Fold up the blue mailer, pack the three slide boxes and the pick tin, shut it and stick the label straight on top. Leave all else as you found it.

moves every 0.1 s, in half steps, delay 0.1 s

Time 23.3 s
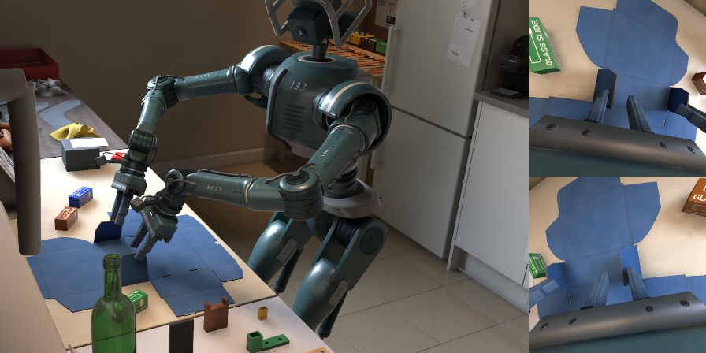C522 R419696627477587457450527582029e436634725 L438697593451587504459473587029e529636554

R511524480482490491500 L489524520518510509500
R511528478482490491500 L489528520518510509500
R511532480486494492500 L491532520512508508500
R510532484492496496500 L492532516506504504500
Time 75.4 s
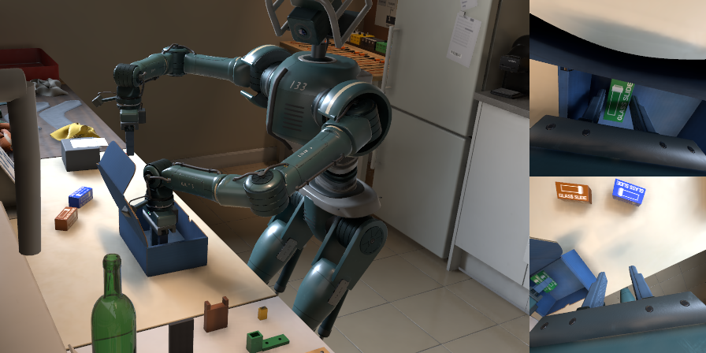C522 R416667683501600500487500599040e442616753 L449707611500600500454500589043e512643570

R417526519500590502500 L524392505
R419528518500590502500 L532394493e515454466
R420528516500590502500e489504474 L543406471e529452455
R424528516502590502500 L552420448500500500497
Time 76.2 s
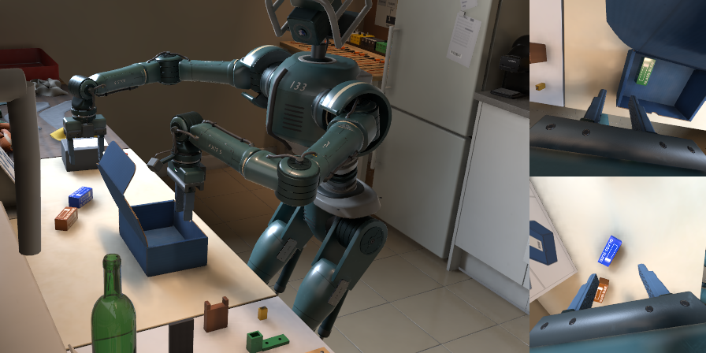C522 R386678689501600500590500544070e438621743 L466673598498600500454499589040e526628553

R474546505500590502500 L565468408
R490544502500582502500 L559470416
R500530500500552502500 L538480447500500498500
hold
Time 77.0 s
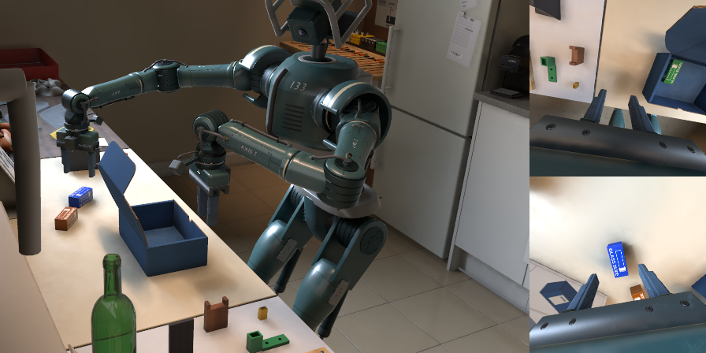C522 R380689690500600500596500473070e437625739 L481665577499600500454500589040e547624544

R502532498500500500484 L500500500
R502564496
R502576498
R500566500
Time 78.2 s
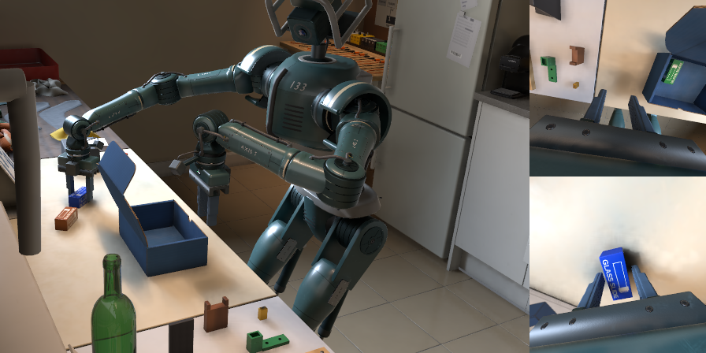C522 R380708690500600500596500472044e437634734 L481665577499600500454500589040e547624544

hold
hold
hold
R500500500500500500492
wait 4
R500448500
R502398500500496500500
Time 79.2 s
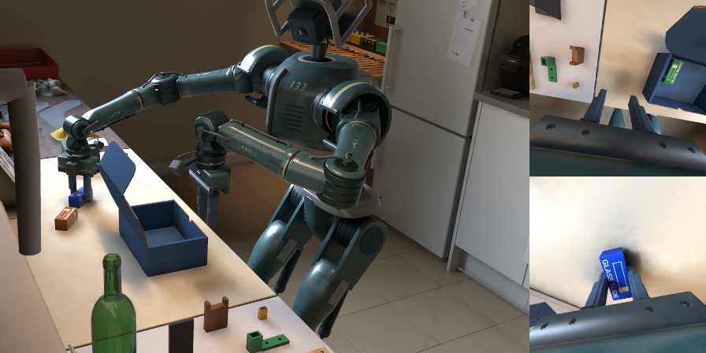C522 R380708690500600500596500472033e437634734 L481665577499600500454500589040e547624544

R506372498500486500500
R520380497500470498500
R552402496500442498500e512452550
R586428497500418500500
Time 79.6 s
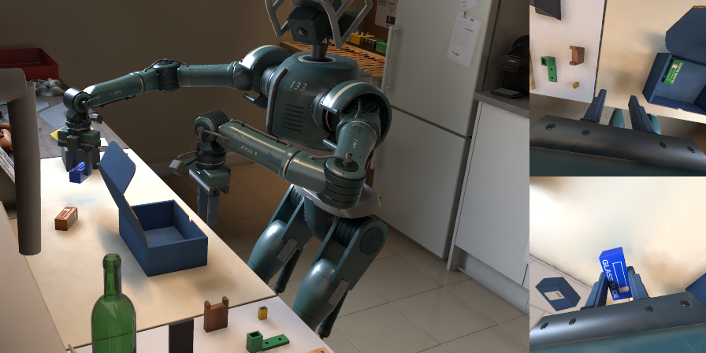C522 R382685690500600500599500483033e437624741 L481665577499600500454500589040e547624544

R610460493500406498500
R617484480500404498500
R613498457500402498500
R602500433500402498500
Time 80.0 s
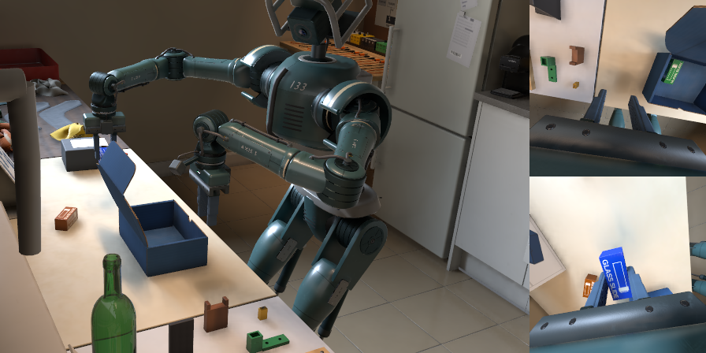C522 R400675689499600500593501537033e441619753 L481665577499600500454500589040e547624544

R589500413500402498500
R577502400500404498500
R565500392500404498500e471500413
R555500386500404498500e475498401
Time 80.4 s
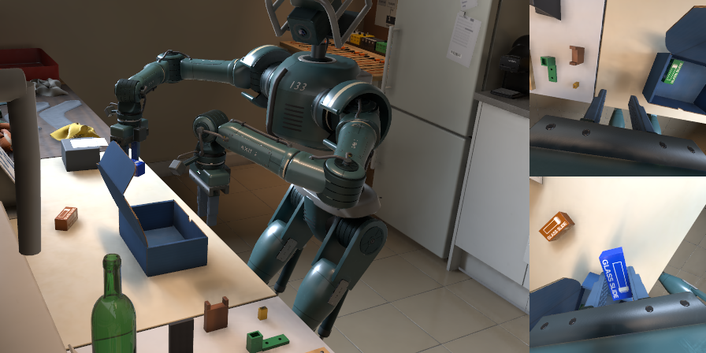C522 R422675671499600500538500592033e438620745 L481665577500600500454500589040e547624544

R549500384500404498500e481500395
R547504385498410500500e489504388
R545510385498434500500e497504392
R545518387498462500500 Le498492500
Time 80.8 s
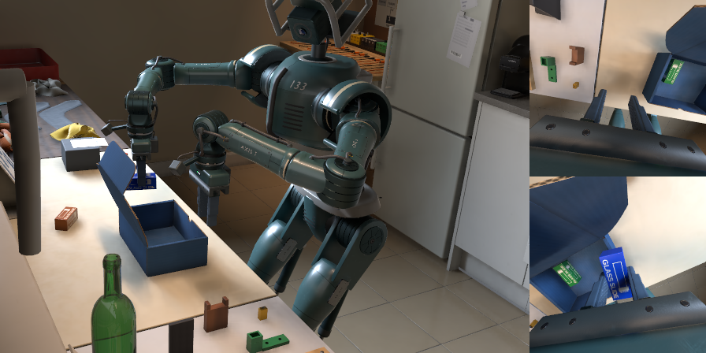C522 R432675650500600501478499597033e434620722 L481665577500600500454500589040e547624544

R541540399500484500500
R533564413
R520596449498500500500
R507610482
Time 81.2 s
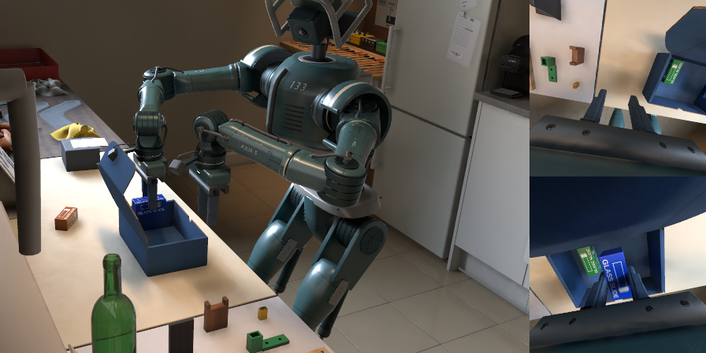C522 R441683625501600501453499588033e437624700 L481665577499600500454500589040e547623544

R500596500
R498570502
R500546502
R500532502
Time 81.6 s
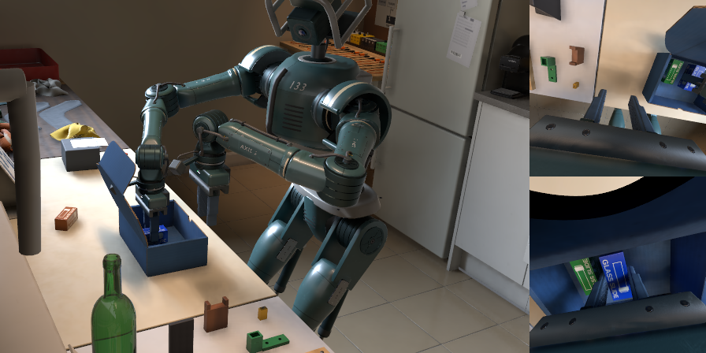C522 R442701623501600500453500589033e439633697 L481665577499600500454500589040e547623544

R500516502
hold
hold
hold
hold
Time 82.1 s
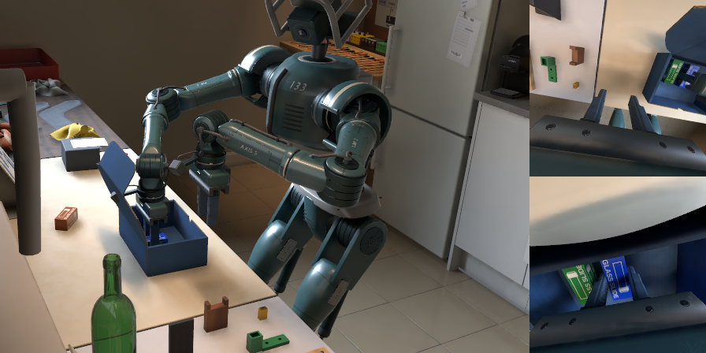C522 R442707623500600500454500589033e440636697 L481665577499600500454500589040e547623544

R500500500500500500510
hold
hold
hold
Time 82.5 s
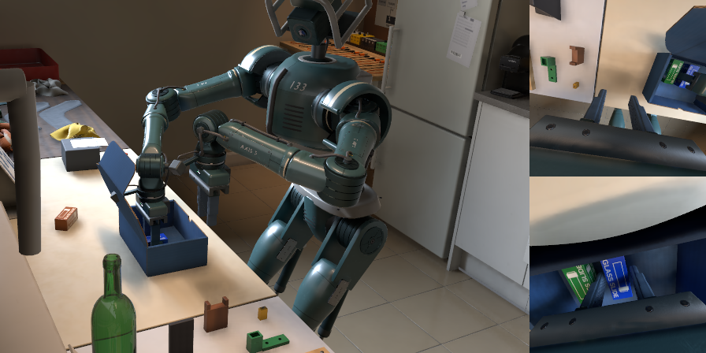C522 R442707623500600500454500589043e440636697 L481665577499600500454500589040e547623544

R504476502
R512434506
R516406508
R518402509
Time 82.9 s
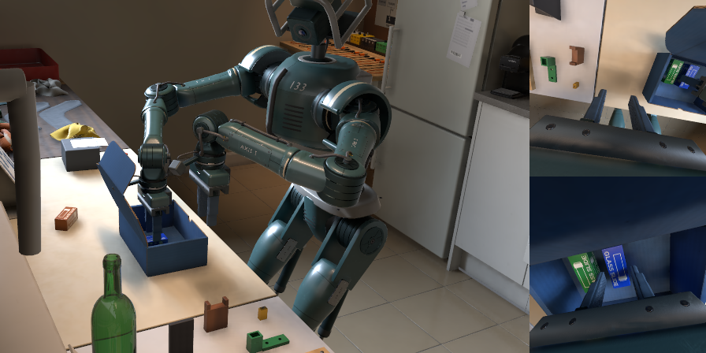C522 R444698624500600499454501589043e439633698 L481665577499600500454500589040e547623544

R516408510
R514416508
R512440506
R506472502
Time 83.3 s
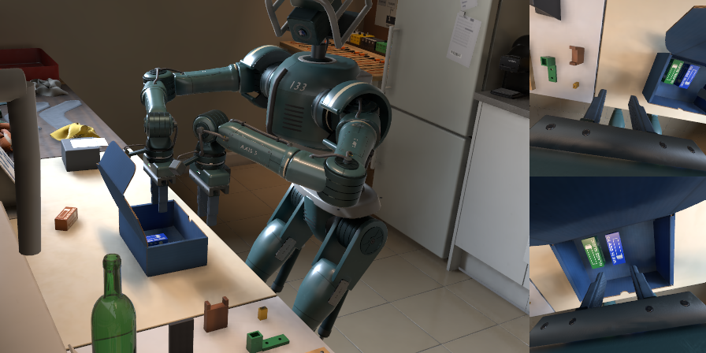C522 R447679626500600499454501589043e436623700 L481665577499600500454500589040e547623544

hold
hold
hold
B501497500
B505491500
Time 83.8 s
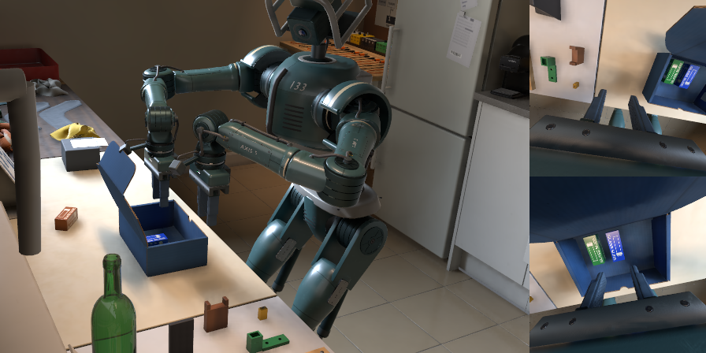C522 R448678626500600500454500589043e436621700 L481665577499600500454500589040e547623544

B510482500
R498502502500500500500 B515476500
B517473500
R500500500 B516475501
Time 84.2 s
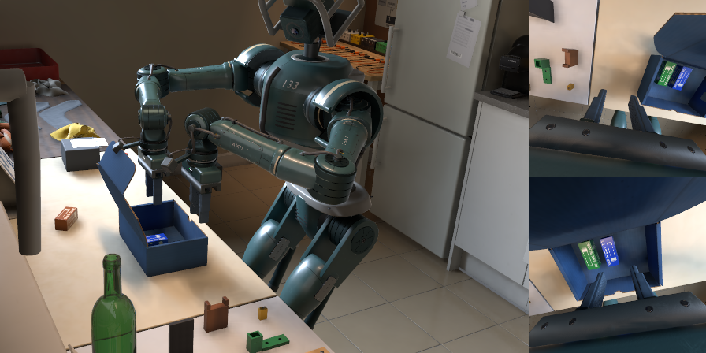C522 R442678630500600500454500589043e430621704 L474665581499600500454500589040e541623548

B512480501
B507489500
hold
hold
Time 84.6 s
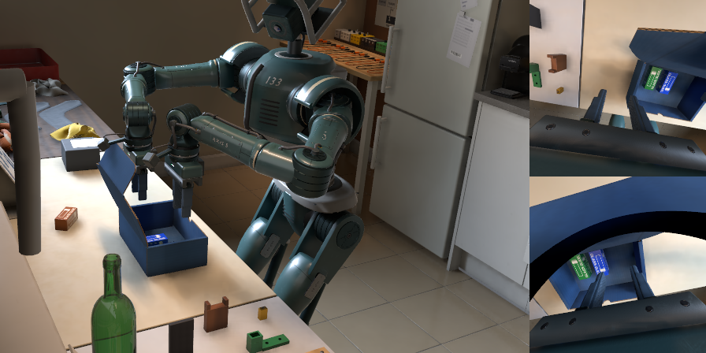C522 R433678635500600500454500589043e421621709 L465665586500600500454500589040e532623553

hold
hold
hold
hold
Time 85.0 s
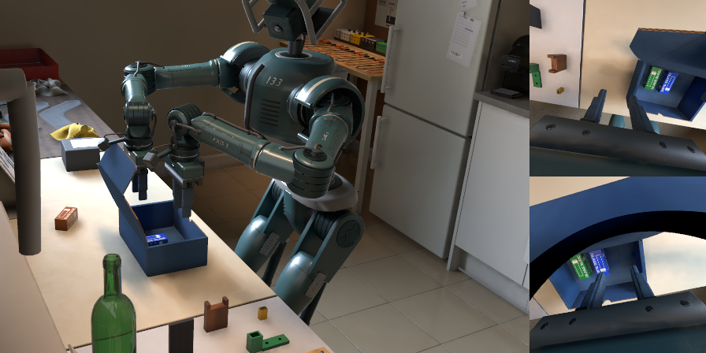C522 R433678634500600500454500589043e421621709 L466665586499600500454500589040e533623552

R498498510500504500500 L506500498
R484492557500530500500 L528500485
R469486609500558500500 L553500470
R462484635500572500500 L569500462
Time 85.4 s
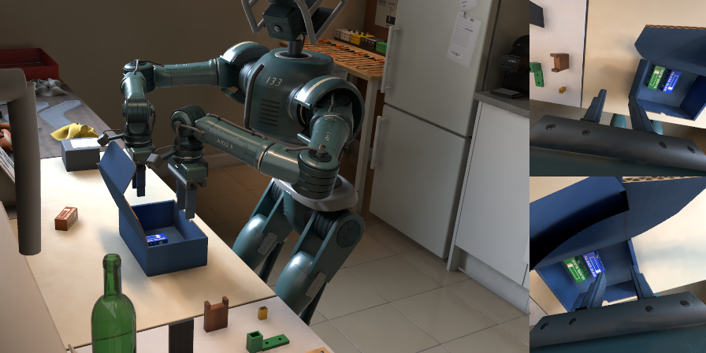C522 R431677642500600500467500594043e420621714 L470665583499600500454500589040e535623552

R460484635500572500527 L567500464500500498500
R448486628502572500500 L541502477
R433492610502574500500 L514502492
R412506555502574498500
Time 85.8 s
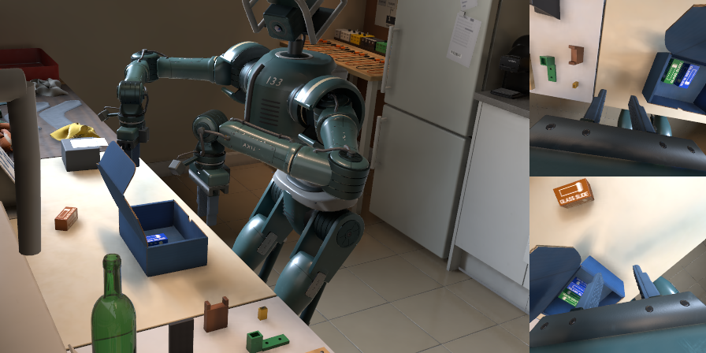C522 R421674670500600499519501598057e420620742 L481665577500600500454500589040e550622550

R396516495502574500500
R395520453502572500500
R400518437502572500500
R408514433500574502500
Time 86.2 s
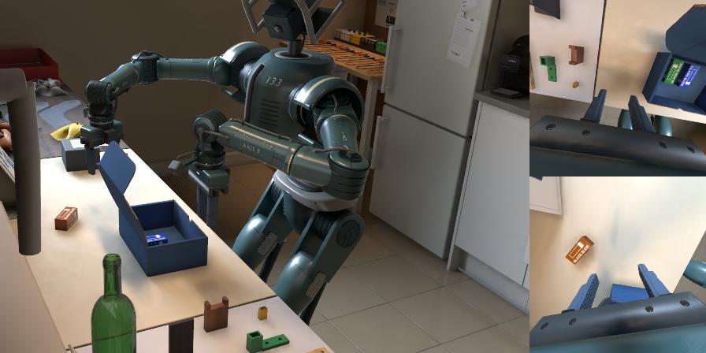C522 R400676668501600500567500574070e420621743 L480665577500600500454500589040e550622550

R412510437500574502500
R418516442500572502500
R431528454500572502500
R461550475500572502500
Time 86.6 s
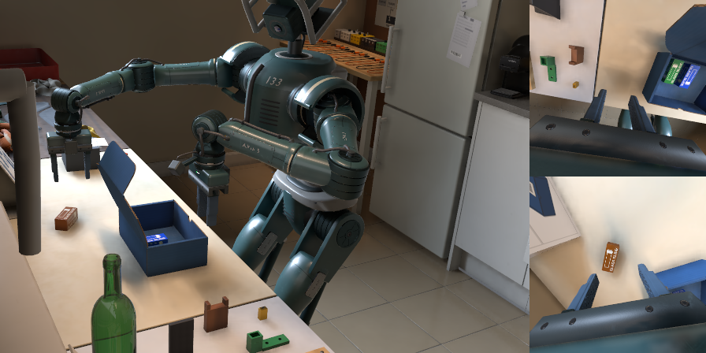C522 R382680656501600500595499530070e419622723 L480665577500600500454500589040e549622550

R490562496500568504500
R502546506500544502500
hold
hold
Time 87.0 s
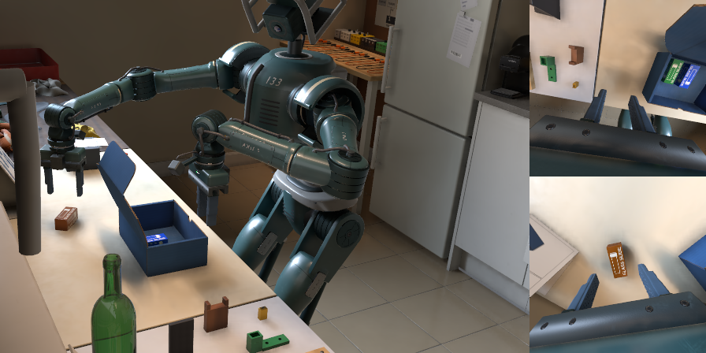C522 R379689655501600500600499491070e420627717 L480665577500600500454500589040e549622550

hold
hold
hold
R502532498502500500484
R502564496
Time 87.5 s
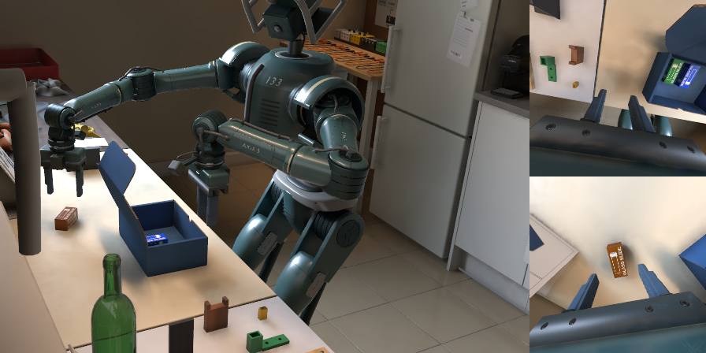C522 R379689655500600500600500491070e420627718 L480665577500600500454500589040e550622550

R504578496500500500500
R500566498
R500552500
R500538500
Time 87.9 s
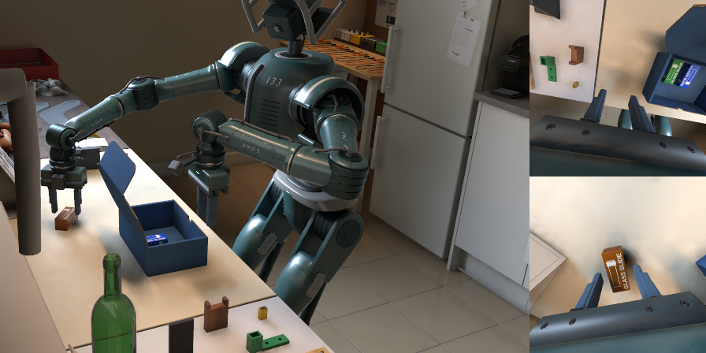C522 R379703654500600500600500490054e422634714 L480665577500600500454500589040e550622550

R500520500
hold
R500500500500502500500
R500500500500502500473
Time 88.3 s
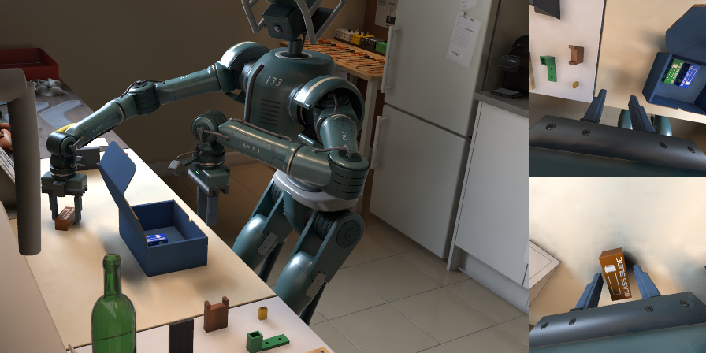C522 R379708654500600500600500490054e423636713 L480665577500600500454500589040e550622550

hold
hold
hold
hold
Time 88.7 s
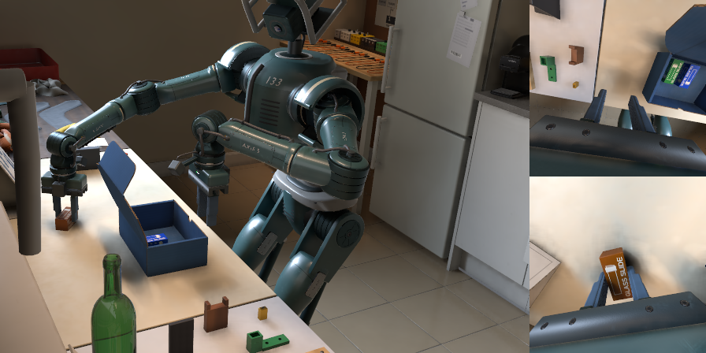C522 R379708654500600500599500490033e423636713 L480665577500600500454500589040e550622550

hold
R500500500500500500492
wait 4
R500440500
R500378500500498500500
R498344500500488500500
R502348500500472500500
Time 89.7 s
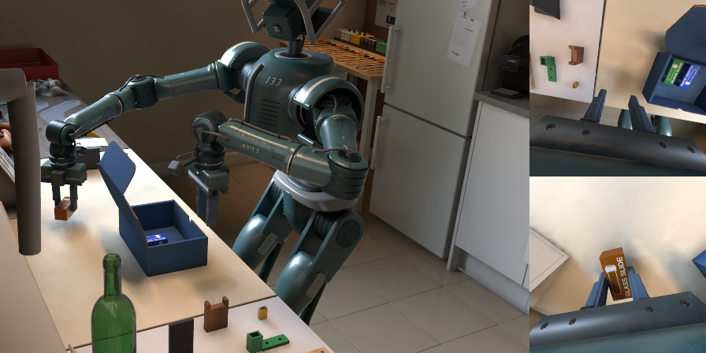C522 R379696654500600500600500490033e421630716 L480665577500600500454500589040e549622550

R510350506500446498500
R525356517500424498500
R551374536500412500500e496438560
R580398554500410500500
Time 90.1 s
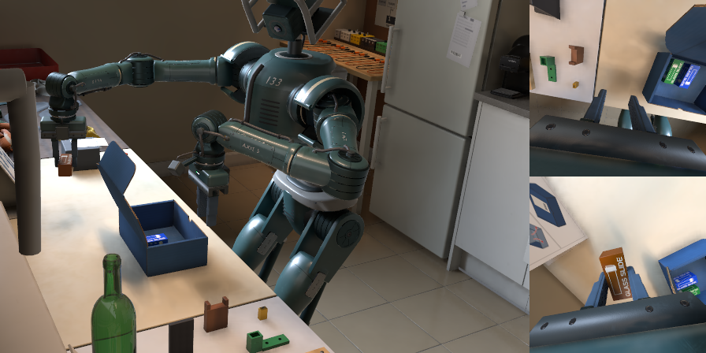C522 R382665656500600500597500526033e419616721 L480665577500600500454500589040e550622550

R604436571500410498500
R618472572502410498500
R632492548502410498500
R636498510502410496500
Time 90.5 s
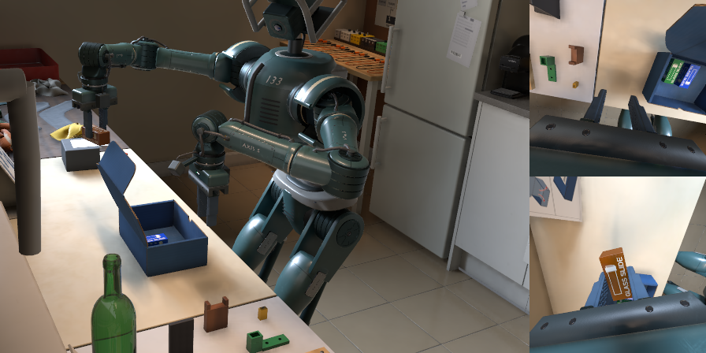C522 R402650669499600500561501580033e420610741 L480665577500600500454500589040e550622550

R617500450502412496500
R591502399500412498500e487496400
R568516372500410498500e492498370
R554534370500414498500e502510372
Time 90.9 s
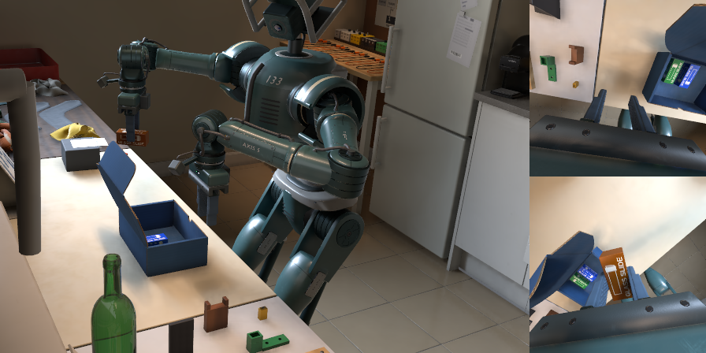C522 R424650665499600500508500600033e419610734 L480665578500600500454500589040e550622550

R541572391498438500500 L500498500
R529608417498464500500
R515634452
R505646480498496500500
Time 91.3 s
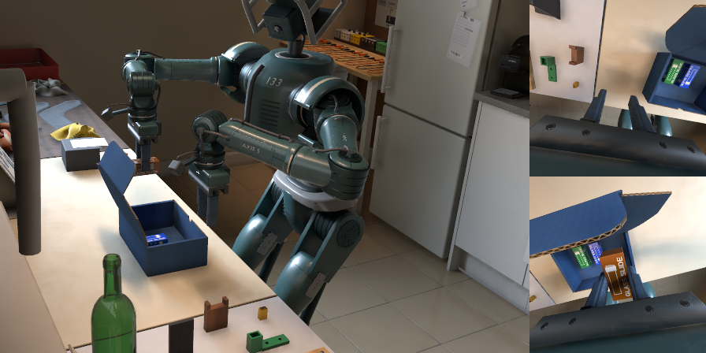C522 R435664638500600501455499589033e421616711 L480665577500600500454500589040e549622550

R502652496
R502646502
R500612502
R500576502
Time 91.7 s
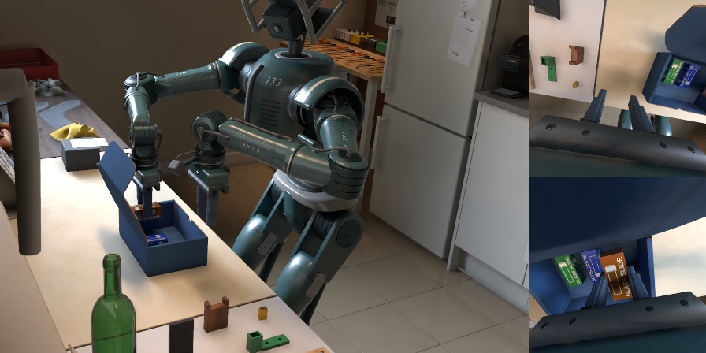C522 R436694635500600501453499588033e423631709 L480665577500600500454500589040e549622550

R498546502
R500532502
R500516502
hold
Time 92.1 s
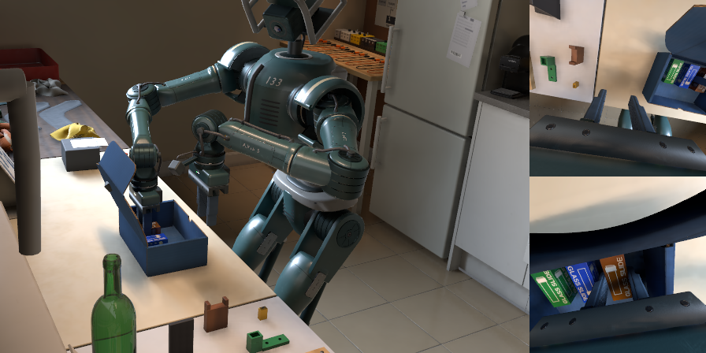C522 R436706636500600500453500588033e424637708 L480665577500600500454500589040e550622550

R500500500
hold
R500500500500500500510
hold
hold
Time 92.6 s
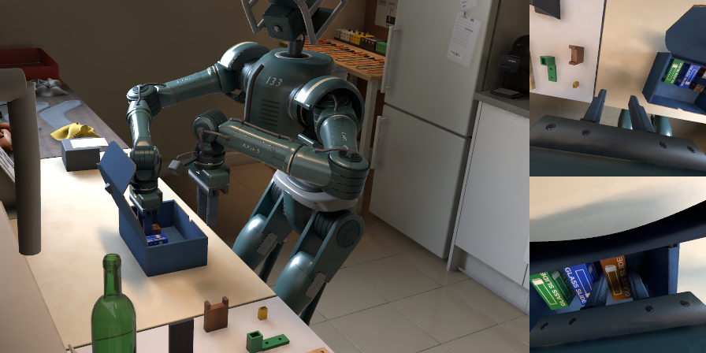C522 R436707636500600500453500588035e424637708 L480665577500600500454500589040e550622550

hold
R502490500
R510436506
R517384520
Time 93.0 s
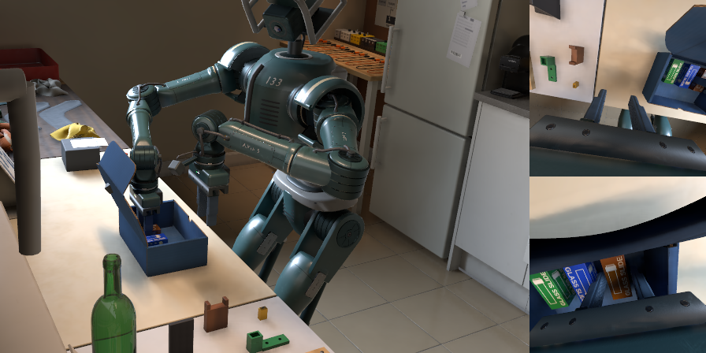C522 R436706636500600500453500588043e424637709 L480665577500600500454500589040e550622550

R502380562
R483410607
R464442635
R456464645500502498540
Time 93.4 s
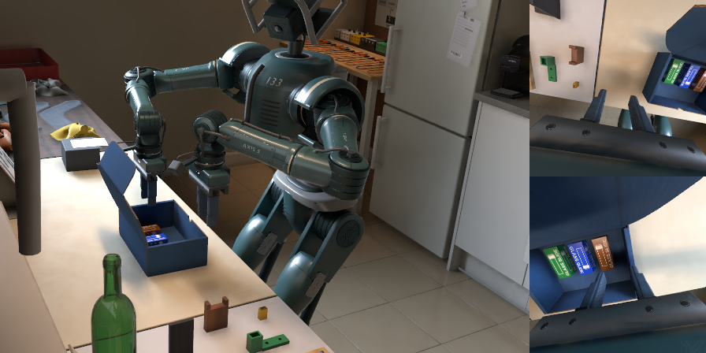C522 R436685648499600500453500588043e420626721 L480665577500600500454500589040e550622550

R452480648502504498540
R452488648502506500540
R450492644502512500540
R450494642502516500532
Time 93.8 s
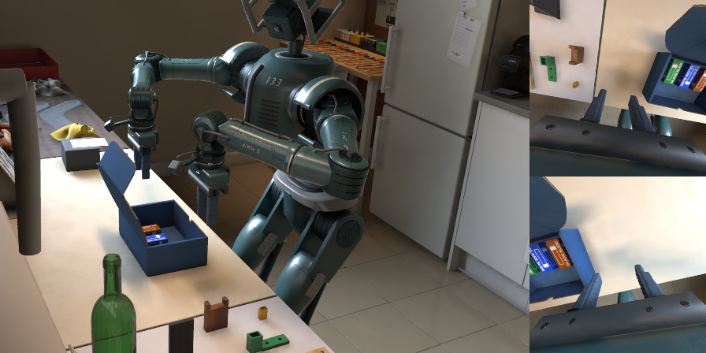C522 R428679674500600499455501589059e423622754 L480665577500600500454500589040e550622550

R452498640502516500500
R454500635502516500500
R454500631502518500500
R454502629502518500500
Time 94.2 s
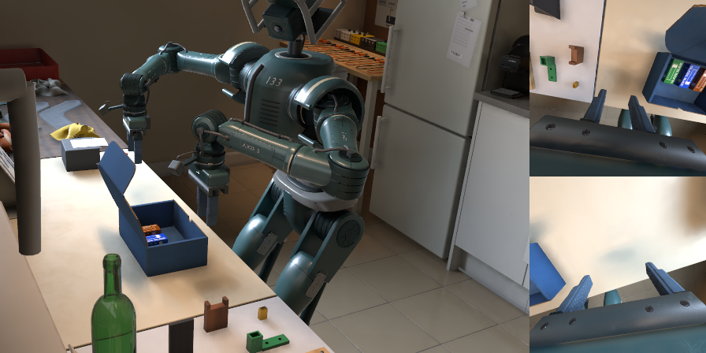C522 R417678707500600500466500594095e438619779 L480665577500600500454500589040e550622550

R454502625500516500500
R456502621500516500500
R458504617502518500500
R459504613502518500500
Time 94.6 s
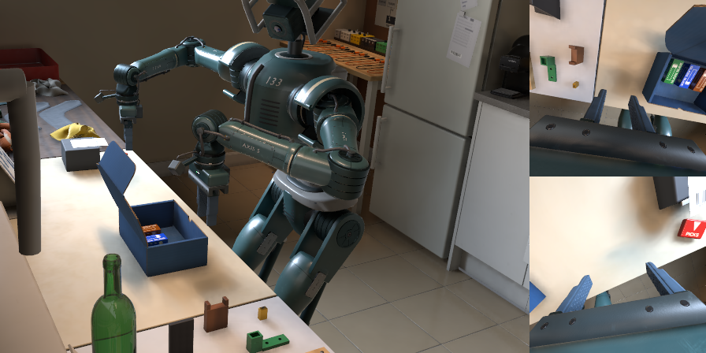C522 R408679730500600499477501597095e453616793 L480665577500600500454500589040e550622550

R461504609502518500500
R463504605500516500500
R463506599500516500500
R465508595502518502500
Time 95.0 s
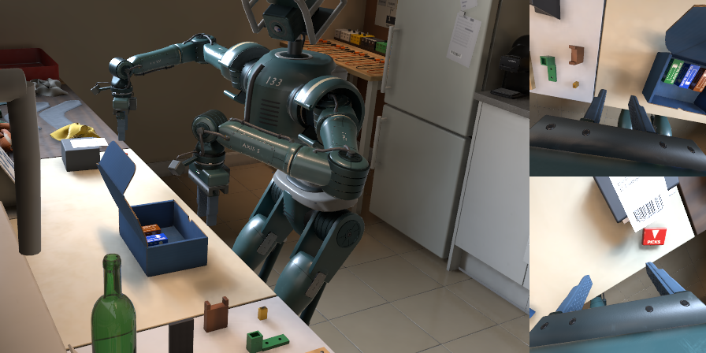C522 R398680757500600500491500600095e461614797 L480665577500600500454500589040e550622550

R467512591502518502500
R471516585502516500500
R480534561500516500500
R487550536500516502500
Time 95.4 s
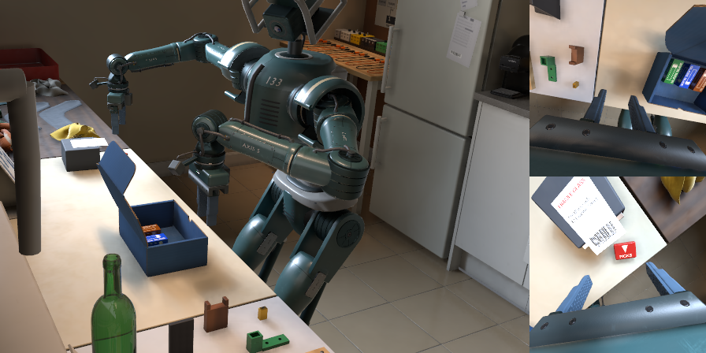C522 R392682774500600500502500600095e462614798 L480665577500600500454500589040e550622550

R494538516502510502500
R498514504502504500500
hold
hold
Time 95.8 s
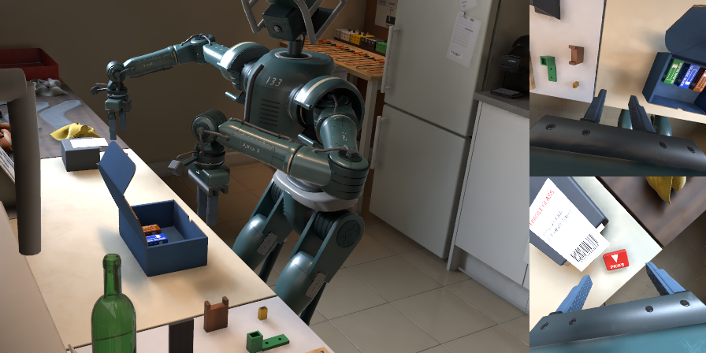C522 R389689781500600500511500599095e461615797 L480665577500600500454500589040e550622550

R508534496500500508484
R516570492500500516500
R514582494502500516500
R504574498502500514500
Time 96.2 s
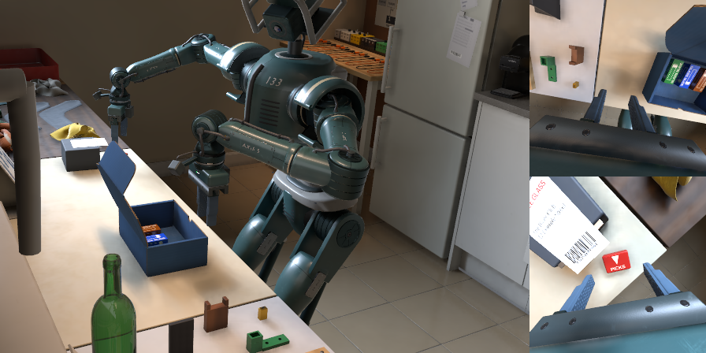C522 R391696780495600501511500599082e462614798 L480665577500600500454500589040e550622550

R498560500500500510500
R498544502
R498522500
hold
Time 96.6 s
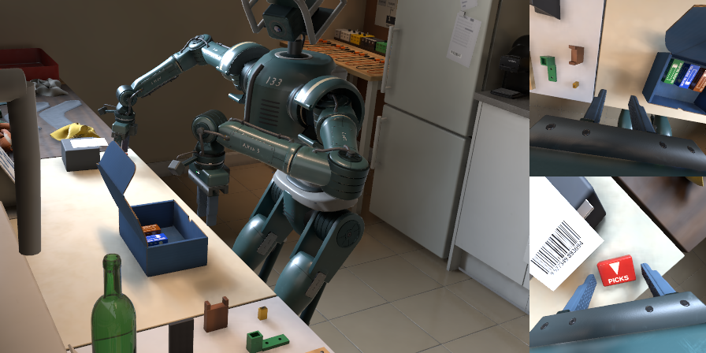C522 R391709780488599501511500599079e460616797 L480665577500600500454500589040e550622550

R500500500
R500500500500500500473
hold
hold
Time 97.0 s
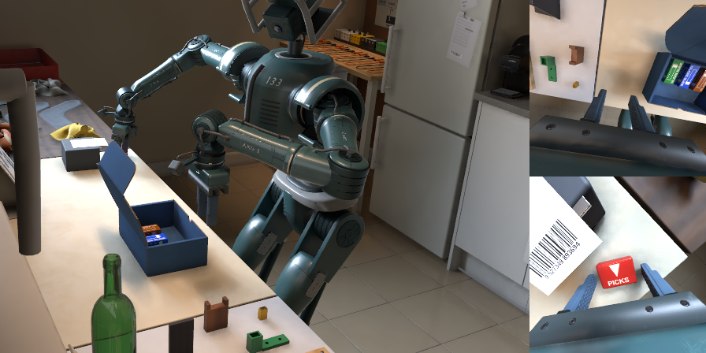C522 R391710780488599501511500599079e459616796 L480665577500600500454500589040e550622550

hold
hold
hold
R500500500500500500492
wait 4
R500442500
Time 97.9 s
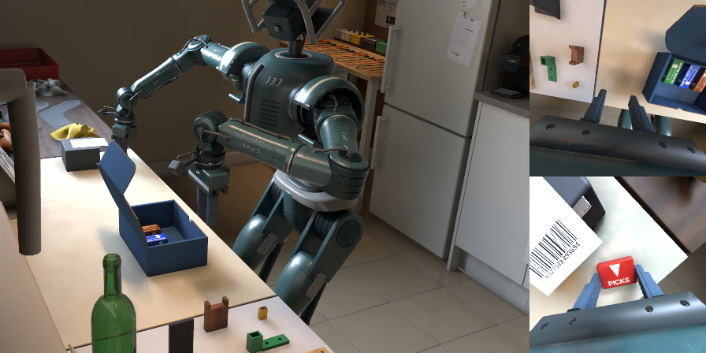C522 R391710780488599501511500599059e459616796 L480665577500600500454500589040e550622550

R502386494
R513370470
R526392437
R539424407500492498500e520500509
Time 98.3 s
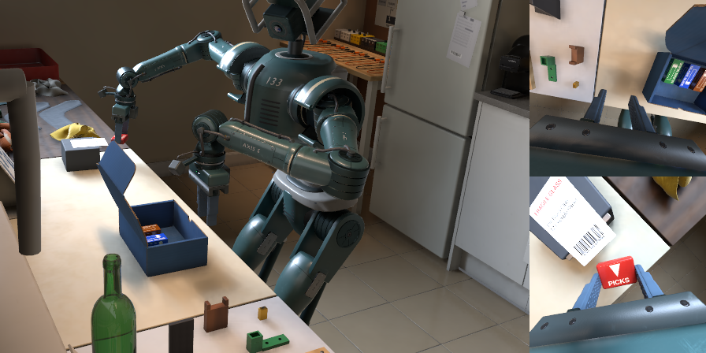C522 R392692778487599501511500599059e466612799 L481665577500600500454500589040e549622550

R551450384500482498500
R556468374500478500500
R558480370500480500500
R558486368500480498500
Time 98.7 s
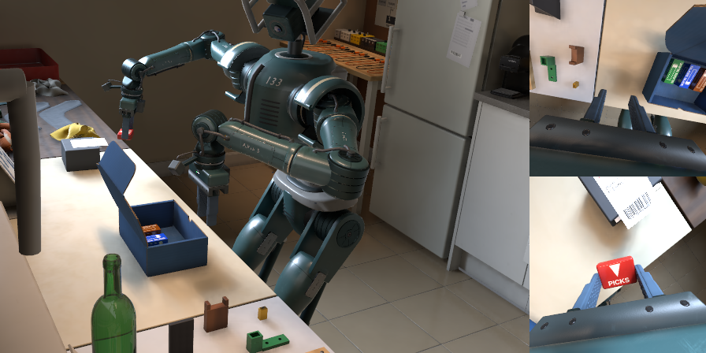C522 R404679752487599501499499600059e468612800 L480665577500600500454500589040e549622550

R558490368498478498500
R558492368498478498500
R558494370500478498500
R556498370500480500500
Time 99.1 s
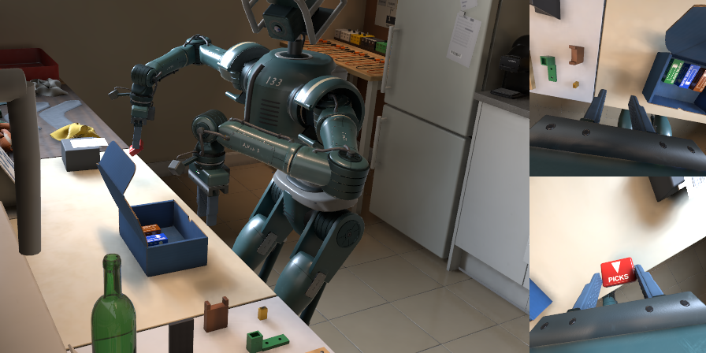C522 R416677724488599498484500599059e456615795 L480665577500600500454500589040e549622550

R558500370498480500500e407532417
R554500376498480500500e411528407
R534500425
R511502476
